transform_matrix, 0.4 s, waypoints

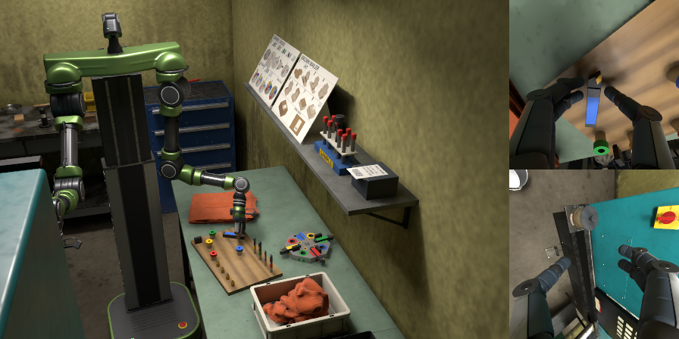R 777 -342 368, 67 -7 -74, 73 -7 67, 70, tips 0 -44 146, 12 43 147, -12 43 147. L 289 430 46, 0 0 -100, 83 -56 0, 29, tips 0 24 145, 12 -22 147, -12 -23 147. Base. Camera 2133 -184 1386, -83 31 -46, 36 93 -1
right matrix: 0.098 0.735 0.671 0.777 0.995 -0.067 -0.071 -0.342 -0.007 0.675 -0.738 0.368; gripper: 0.070; thumb: 0.000 -0.044 0.146; index: 0.012 0.043 0.147; middle: -0.012 0.043 0.147
left matrix: 0.557 0.830 0.000 0.289 0.830 -0.557 0.002 0.430 0.002 -0.002 -1.000 0.046; gripper: 0.029; thumb: 0.000 0.024 0.145; index: 0.012 -0.022 0.147; middle: -0.012 -0.023 0.147
base: 0.000 0.000 0.000

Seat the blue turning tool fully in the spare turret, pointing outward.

right matrix: 0.098 0.735 0.671 0.777 0.995 -0.067 -0.072 -0.343 -0.008 0.675 -0.738 0.368; thumb: 0.000 -0.045 0.146; index: 0.012 0.044 0.147; middle: -0.012 0.044 0.147
left matrix: 0.556 0.831 0.001 0.288 0.831 -0.556 0.005 0.430 0.004 -0.002 -1.000 0.043; gripper: 0.023; thumb: 0.000 0.019 0.145; index: 0.012 -0.016 0.147; middle: -0.012 -0.018 0.147
base: 0.000 0.000 0.001
